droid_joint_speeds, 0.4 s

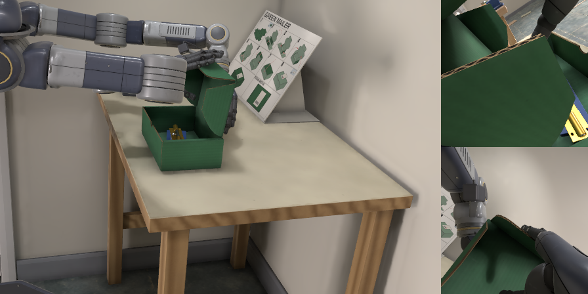R joints 14 86 -110 109 -10 -103 108, 548 -23 965, 83 -7 -56, 56 -6 83, 96, tips 15 15 125, 30 137 104, 4 146 108, -17 143 100, -35 123 86. L joints 6 82 -73 30 111 -84 -68, 595 5 854, -15 -4 -99, 3 100 -4, 96, tips 15 11 123, 21 -104 125, 4 -105 125, -13 -105 122, -28 -103 103. Torso joints 468. Base. Camera 86 -1296 1389, 36 84 -40, 93 -35 9

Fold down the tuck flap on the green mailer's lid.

[-0.09, -0.23, -0.37, -0.33, -0.53, -0.08, 0.29, 0.00, 0.000, 0.000, 0.000, -0.019, 0.008, -0.008, 0.000, 0.010, -0.006, 0.000, 0.007, -0.007, -0.011, 0.002, -0.002, 0.00, 0.00, 0.00, 0.01, 0.00, 0.00, 0.01, 0.00, 0.000, 0.000, 0.000, 0.000, 0.000, 0.000, 0.000, 0.000, 0.000, 0.000, 0.000, 0.000, 0.000, 0.000, 0.000, -0.002, 0.000, 0.000, 0.002]
